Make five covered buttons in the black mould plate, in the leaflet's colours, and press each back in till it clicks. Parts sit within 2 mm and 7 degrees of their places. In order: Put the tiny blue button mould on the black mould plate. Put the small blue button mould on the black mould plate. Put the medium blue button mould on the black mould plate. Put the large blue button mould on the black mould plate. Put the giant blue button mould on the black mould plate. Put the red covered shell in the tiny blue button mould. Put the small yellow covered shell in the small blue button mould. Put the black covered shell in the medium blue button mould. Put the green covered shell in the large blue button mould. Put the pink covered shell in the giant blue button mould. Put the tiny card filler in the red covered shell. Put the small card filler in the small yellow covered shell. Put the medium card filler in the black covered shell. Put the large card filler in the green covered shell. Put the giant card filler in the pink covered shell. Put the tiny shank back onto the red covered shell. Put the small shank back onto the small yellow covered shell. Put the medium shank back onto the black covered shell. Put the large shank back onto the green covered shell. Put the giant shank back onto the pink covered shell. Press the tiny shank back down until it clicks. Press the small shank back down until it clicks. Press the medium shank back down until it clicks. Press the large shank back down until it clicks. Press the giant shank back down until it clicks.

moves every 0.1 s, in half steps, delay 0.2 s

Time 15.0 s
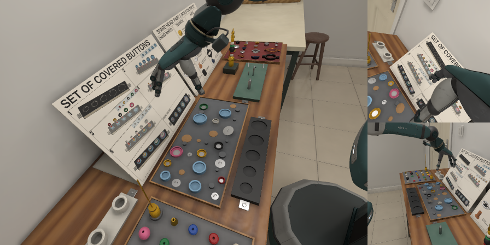C543 R490568354500600500401500514096t515488623i521606624m504606625e606506342

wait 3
Re498492501
hold
R500502500e498484501
Re498480501
Re496476502
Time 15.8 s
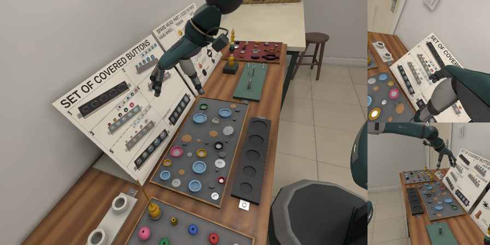C543 R490568354500600500401500514096t515488623i521606624m504606625e606504342

Re496476502
Re496472500
Re494470500
Re494468500
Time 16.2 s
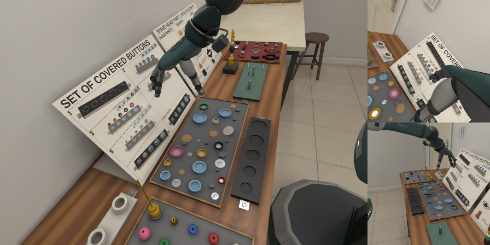C543 R490568354500600500401500514096t515488623i521606624m504606625e605500342

Re492468501
Re490466502
Re490464502
Re490464502
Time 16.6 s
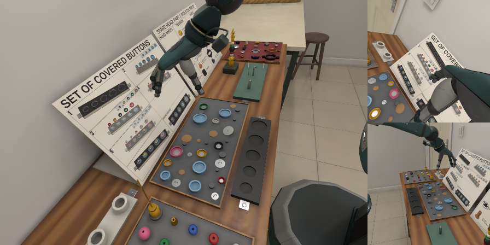C543 R490568354500600500401500514096t515488623i521606624m504606625e604493342

Re488466503
Re487466501
Re487466501
Re487466501
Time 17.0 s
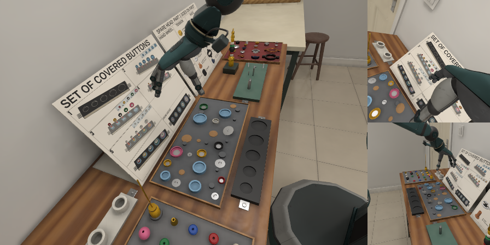C543 R490568354500600500401500514096t515488623i521606624m504606625e601486342

Re486466502
Re484466502
Re484466502
Re484468502
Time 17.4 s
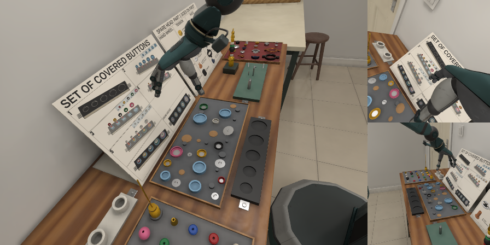C543 R490568354500600500401500514096t515488623i521606624m504606625e598479343

Re484470502
Re484470502
Re484470502
Re484470502
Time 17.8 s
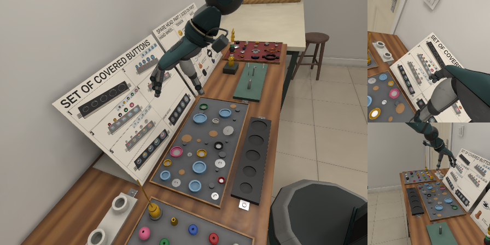C543 R490568354500600500401500514096t515488623i521606624m504606625e595472343

Re482472503
Re482472503
Re484474502
Re486480502
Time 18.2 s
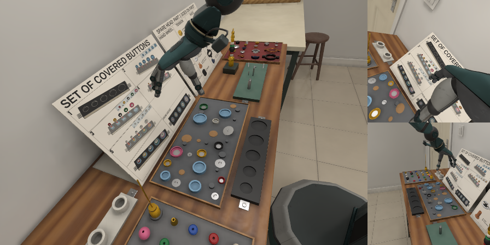C543 R490568354500600500401500514096t515488623i521606624m504606625e591466344

Re490484502
R500498500e492486501
Re494488500
hold
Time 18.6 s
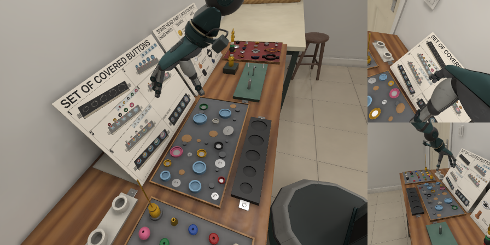C543 R490568354500600500401500514096t515488623i521606624m504606625e588462344

Re496494502
R501498502
hold
hold
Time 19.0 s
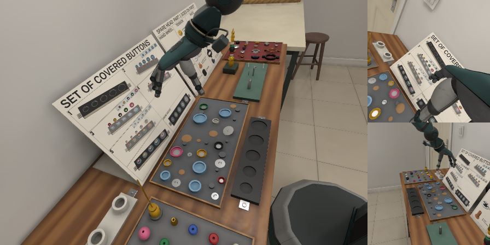C543 R490568354500600500401500514096t515488623i521606624m504606625e587460345

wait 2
Ri499500500m500491500
Ri497500500m500470494
Ri495500500m501448474
Ri495500500m502451454
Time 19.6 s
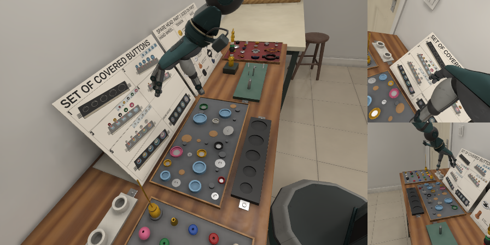C543 R490568354500600500401500514096t515488623i521606624m504600625e587460345

Rm502472458
Rm501491476
hold
hold
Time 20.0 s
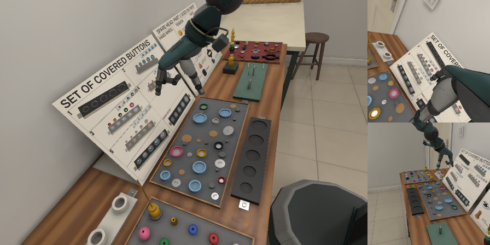C543 R490568354500600500401500514072t515488623i515605624m506545578e587460345

hold
R506504498499500498500t500508502i500486502
R514510496t500511501i500483498
R524520494500500494500t500514501i500485496
R532528493499498492500t500510497i500490488
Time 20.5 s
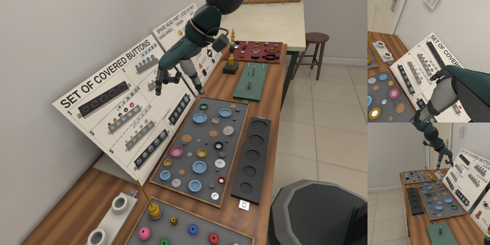C543 R490568354500600500401500514068t515490624i515601625m506543575e587460345

R544538490500498489500t500510492i500496492
R554548488498500486500t500509489i500497493
R564556486498500484500t500503494
R567560485498498484500t500503495i500499500
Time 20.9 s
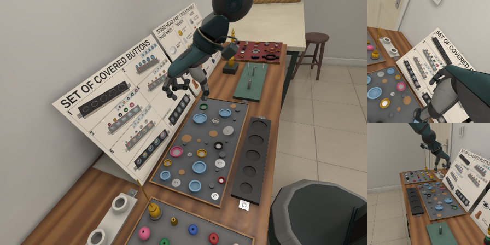C543 R497574353506600499401506513042t516506622i515583615m506543575e587460344

R563556485498498484500t500504499i501496499m500500499
R554548488498498486500t500501497i500500499
R544538490499500487500t500501500i500498499
R536532492498500490500t499499498i499502500
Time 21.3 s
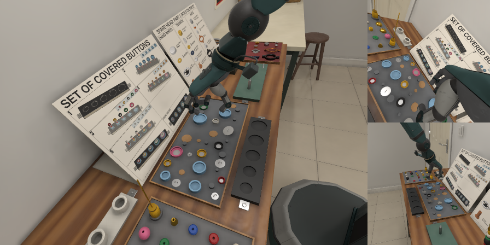C543 R511586349517599498402517512035t516512614i515581613m506543574e585461344

R526522494499500492500m500500501
R520516496
R512508497t500500499
R506504498499500498500
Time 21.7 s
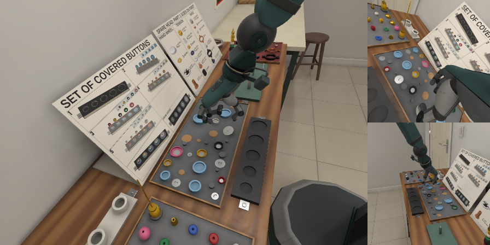C543 R519593348524597497404525512035t515513612i515581612m506543574e584462344

hold
hold
hold
hold
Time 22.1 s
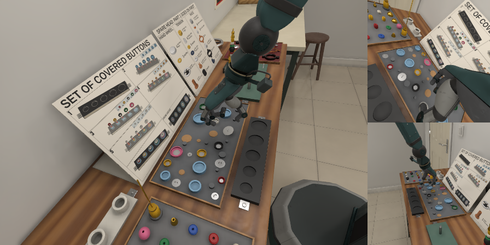C543 R520594347526597497404526512035t515513611i515581612m506543575e583463344

hold
R503500507t501505496i501495496
R509500516501502502500
R517500530501506502500
R524502542501510502500t501503499i501497499
R531502554499514503500i500499499
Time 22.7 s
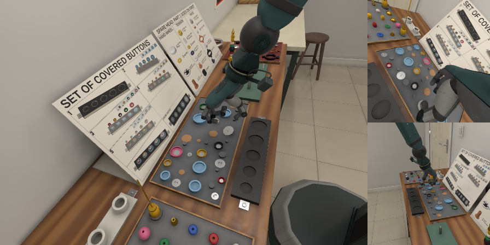C543 R521594349525597497404525513028t516517607i516577608m506543575e584462344

R539502566502518504500t501504499i501496499m500500499
R545502581502520504500i500497500
R549502590502524504500t500503499i501495499m500500499
R552504593502524504500t500501500i500499500m500500501
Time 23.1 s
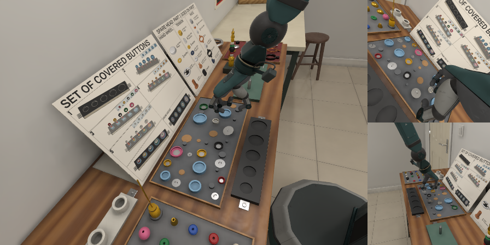C543 R528595361522597494406523524023t517520606i517574607m506543574e586461350

R551504591502524504500t500502500i501496499m500500499
R547504582502522504500t500499501i500502501m500500501
R542502574502520504500t500499500
R534502560503516503500m500500501
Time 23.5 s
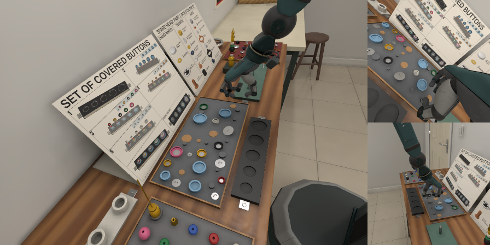C543 R538596379518598491411520540019t517523606i517570607m506543574e591459359

R527502549503512501500t500499500
R522502536503508501500
R515500526501506502500
R509500516500504500500
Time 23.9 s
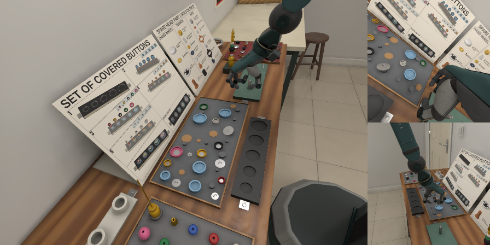C543 R544596390515598491415518550022t517522606i517573608m506543575e594459365

R505500511
R502500506
hold
hold
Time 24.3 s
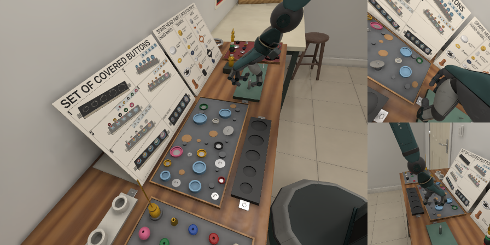C543 R546596393515598491416518552022t517521606i517573608m506543575e595459367

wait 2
R495498493501498502500i500499500
R488496486501496502500
R477498475501492502500
R466498466501488502500
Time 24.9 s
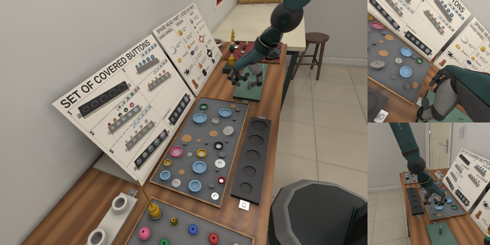C543 R545596392514599491416517551022t517521606i517572608m506543575e595459367

R455500454502484504500
R445500441502482504500
R434500430502480506500
R427500424502478506500
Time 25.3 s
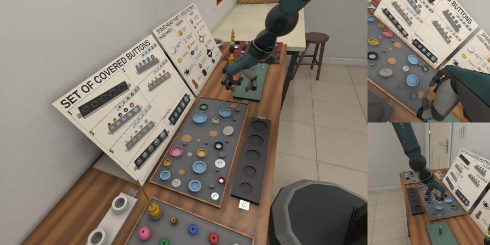C543 R538596385513599494411515543021t517521606i517572608m506543575e593460363

R424500421502478506500
R424500417500478506500
R424498417501480508500
R425500419501480508500
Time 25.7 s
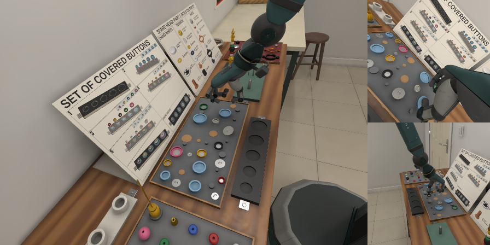C543 R522596370511599497405511529021t517521606i517572608m506543575e586462356

R423500419500480506500
R424500417500482506500
R425498419499484507500
R425500419499484507500
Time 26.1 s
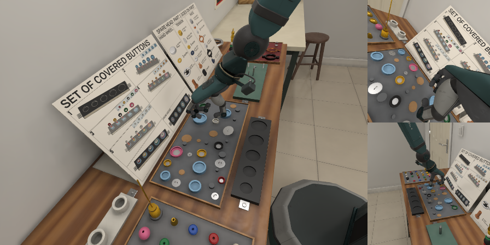C543 R506596354507600499401507514021t517521606i517572608m506543575e580467347

R426500421501484508500
R426500421501484508500
R427502420499486507500
R431510423499488507500
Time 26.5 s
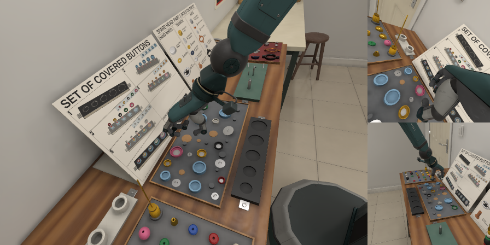C543 R490596337502600500400502503021t517521606i517572608m506543575e574473340

R443528437499490507500
R460546456500494504500
R477552475499496503500
R489548489
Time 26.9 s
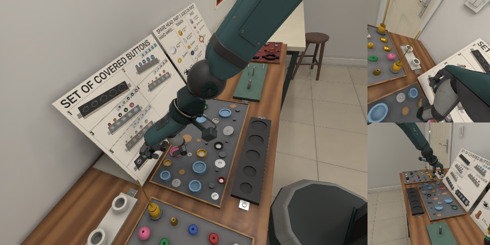C543 R477600323499600500400499494021t517521606i517572608m506543575e569483333

R496536495
R499528498499500503500
R500516500
R500508500
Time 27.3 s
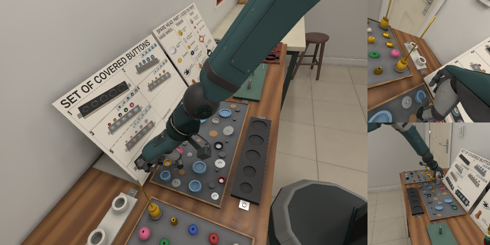C543 R474609321498600500400498493021t517521606i517572608m506543575e565492331

hold
hold
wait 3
R503506501
R503514501
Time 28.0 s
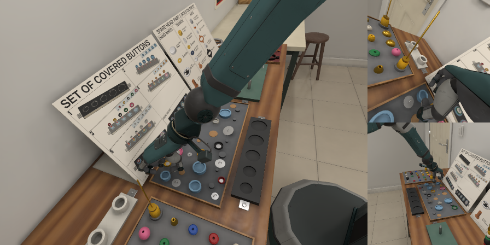C543 R474610321497600500400497493021t517521606i517572608m506543575e564494331

R502522504
R502524504
R501520502
R500514500
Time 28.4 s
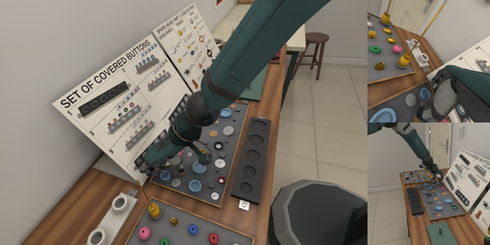C543 R474614321497600500400497493021t517521606i517572608m506543575e563496331

R500510500
hold
hold
Rt500505500i500495500
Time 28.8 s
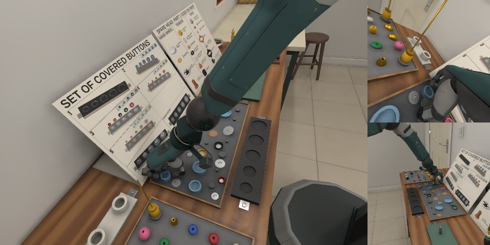C543 R474617321497600500400497493021t517521606i517572608m506543575e563499331

hold
Ri500495500
Rt501502500i501495500
Ri500499500
Rt500499499i500498499m500500499
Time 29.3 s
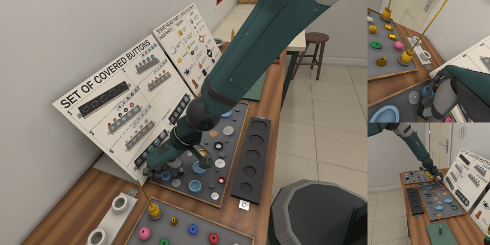C543 R474617321497600500400497493015t517526607i517567608m506543575e563499331

Rt499500499i500498498m500500497
Rt500502499i501496498
Rm500500497
Ri500497500m500500497
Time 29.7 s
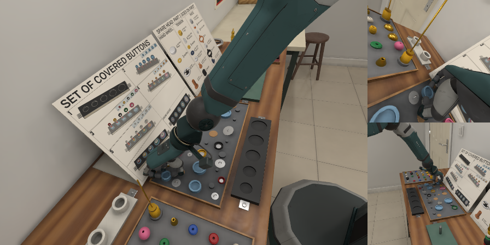C543 R474617321497600500400497493015t517525606i517565607m506543573e563499331

Rm500500497
Rm500500497
R500494500m500500497
R502488499
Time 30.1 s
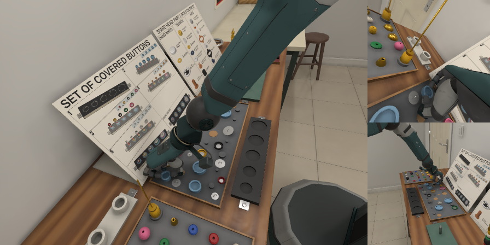C543 R474616321497600500400497493013t518526606i517565608m506544569e563499331

R504474500
R510466498
R526464496500498500500
R547470489
